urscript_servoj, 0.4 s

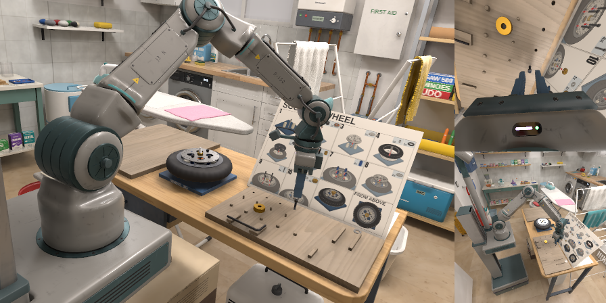R joints -1 47 -44 96 39 54 14, 534 -264 73, 0 0 -100, 95 32 0, 20. Torso joints 551. Base. Camera -304 -491 482, 82 45 -35, 51 -85 10
servoj([-0.0148, 0.8197, -0.7666, 1.6718, 0.6748, 0.9364, 0.2371])
rq_move(208)
set_torso([0.551])
set_base([0.000, 0.000, 0.0000])

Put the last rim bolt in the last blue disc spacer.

servoj([-0.0034, 0.8394, -0.7469, 1.6829, 0.6918, 0.9055, 0.2249])
